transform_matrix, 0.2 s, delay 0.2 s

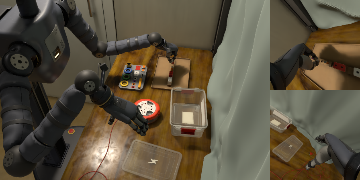R 490 -312 383, 0 0 -100, 100 0 0, 96, tips 15 -12 123, 21 106 124, 4 106 125, -13 107 122, -28 104 102. L 586 423 71, 5 4 -100, -74 -67 -6, 0, tips 15 -37 124, 16 -56 126, 6 -44 64, -10 -41 57, -22 -41 52. Base. Camera 646 -854 1123, -16 68 -72, 98 19 -4
right matrix: 0.000 1.000 -0.001 0.490 1.000 0.000 0.000 -0.312 0.000 -0.001 -1.000 0.383; gripper: 0.096; thumb: 0.015 -0.012 0.123; index: 0.021 0.106 0.124; middle: 0.004 0.106 0.125; ring: -0.013 0.107 0.122; little: -0.028 0.104 0.102
left matrix: 0.676 -0.736 0.046 0.586 -0.737 -0.675 0.039 0.423 0.002 -0.060 -0.998 0.071; gripper: 0.000; thumb: 0.015 -0.037 0.124; index: 0.016 -0.056 0.126; middle: 0.006 -0.044 0.064; ring: -0.010 -0.041 0.057; little: -0.022 -0.041 0.052
base: 0.000 0.000 0.000

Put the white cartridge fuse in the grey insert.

right matrix: 0.000 1.000 0.000 0.490 1.000 0.000 0.000 -0.312 0.000 0.000 -1.000 0.383
left matrix: 0.809 -0.587 0.036 0.513 -0.588 -0.808 0.042 0.376 0.004 -0.055 -0.998 0.092; thumb: 0.016 -0.048 0.120; index: 0.018 -0.045 0.122; middle: 0.006 -0.045 0.063; ring: -0.011 -0.042 0.057; little: -0.021 -0.041 0.051
